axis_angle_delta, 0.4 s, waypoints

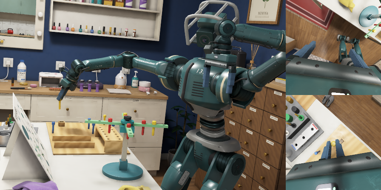R 503 -626 177, 29 -36 -89, -77 -64 1, 15. L 297 349 418, 0 0 -100, 0 -100 0, 110. Base. Camera 1265 1336 603, -54 -82 -17, -84 54 10

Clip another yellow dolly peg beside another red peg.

right position: 1.7 13.6 3.8; rotation: 0.16 0.22 0.96 18.9; gripper: 0.0
left position: 0.0 0.0 0.0
